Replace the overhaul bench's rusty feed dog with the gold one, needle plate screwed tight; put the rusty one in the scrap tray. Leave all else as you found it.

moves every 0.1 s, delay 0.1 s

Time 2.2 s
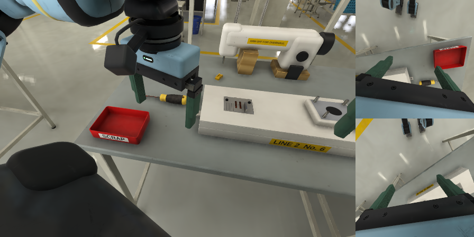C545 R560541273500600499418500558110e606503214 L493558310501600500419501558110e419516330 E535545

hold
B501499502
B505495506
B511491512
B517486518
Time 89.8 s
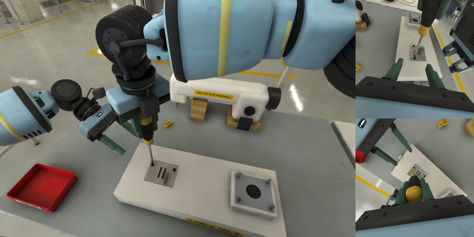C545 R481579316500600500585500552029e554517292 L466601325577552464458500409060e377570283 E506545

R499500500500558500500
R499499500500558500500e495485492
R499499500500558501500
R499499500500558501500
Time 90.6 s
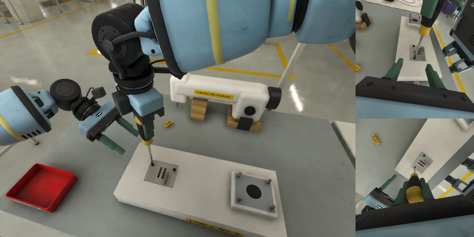C545 R480578315500600500558500418029e550507286 L466600324577552464458500409060e377569283 E506545

R500500500
R500501500
R500505500
R500508500500496500500
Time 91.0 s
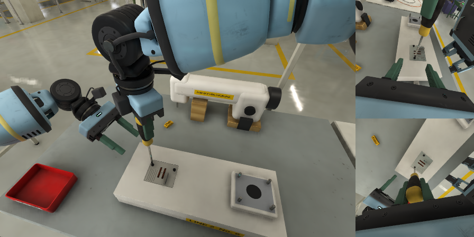C545 R480579315500600500557500418029e550507286 L466600324577552464458500409060e376570283 E506545

R500506499500476500500
R501502500501454500500
R501502500500444500500
R501502501500442500500e506513507
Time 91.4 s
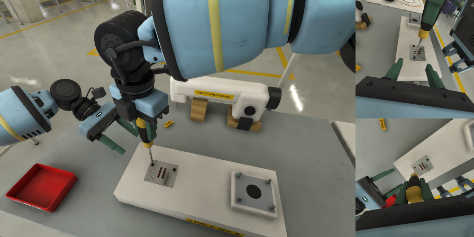C545 R480581315500600500588500452029e551510288 L466600324577552464458500409060e377570283 E506545

R501502501500441500500
R501502501501441500500
R501502501501442500500
R501502501501442499500
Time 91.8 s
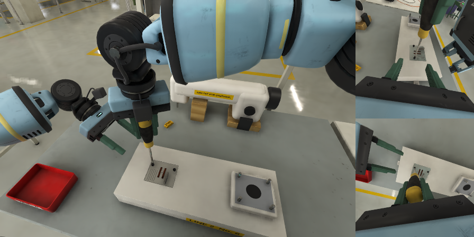C545 R480581315500600500593501537029e553516291 L466601325577552464458500409060e377570283 E506545

R500502502501441499500
R500502502500441499500
R501502502500442500500
R501502501501442500500
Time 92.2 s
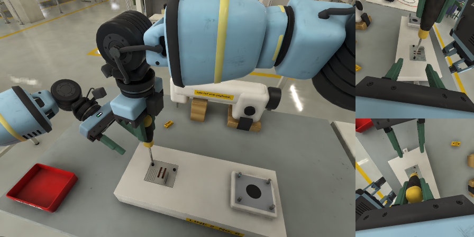C545 R480581316500600499531501595029e554522294 L466601325577552464458500409060e377570283 E506545

R500502501501441500500e501507502
R500502501501441500500
R499502502501442499500
R499502502501442499500
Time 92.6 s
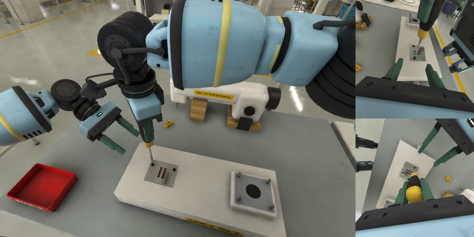C545 R480581316500600500446500584029e555526295 L466601325577552464458500409060e377570283 E506545

R500502501501441500500
R500502501501442500500
R500502501501442500500
R499502501500441500500
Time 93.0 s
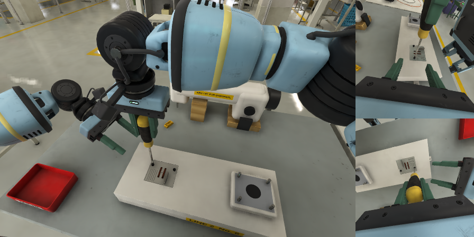C545 R480581316500600500401500513029e555530296 L466601325577552464458500409060e377570283 E506545

R499502501501441500500
R500501500501445500500
R500497500501466500500
R500493501500491500500
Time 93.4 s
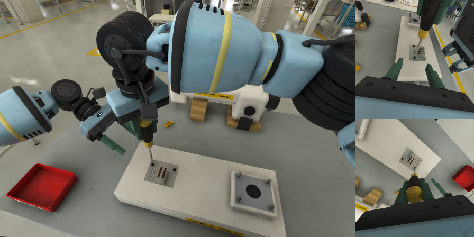C545 R480581316500600500422500437029e555533296 L466601325577552464458500409060e377570283 E506545

R500493501500522500500
R500497500500546500500e500490498
R500500500500556500500
R500500500499558501500
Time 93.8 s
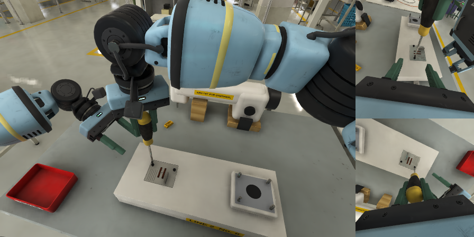C545 R480579316500600500403500474029e555530296 L466601325577552464458500409060e377570283 E506545

R500499501499558501500
R501499501500558500500
R501500500500558500500e501489497
R501500499500558501500
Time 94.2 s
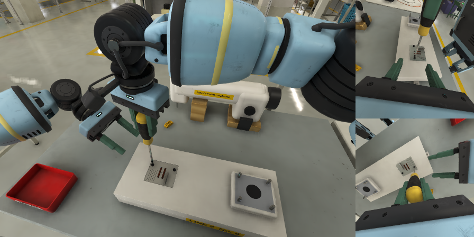C545 R480579316500600500418500558029e554527295 L466600325577552464458500409060e376570283 E506545

R501499499500558501500
R500500499499558500500
R500500500499558500500
R500500500500558500500e498488496
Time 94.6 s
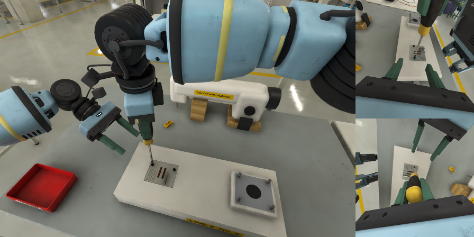C545 R480579316500600500492500600029e555523294 L466600325577552464458500409060e376570283 E506545

R500499499500558500500
R500499499500557501500
R500499499500558501500
R500500499500558500500e495486494
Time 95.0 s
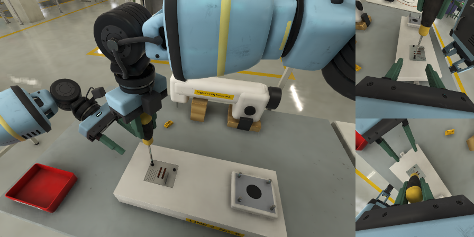C545 R480578315500600500572500570029e554518292 L466600324577552464458500409060e376569283 E506545

R499500499500558500500
R499500500500558500500
R499500499499557500500
R499499500499558501500e495484491
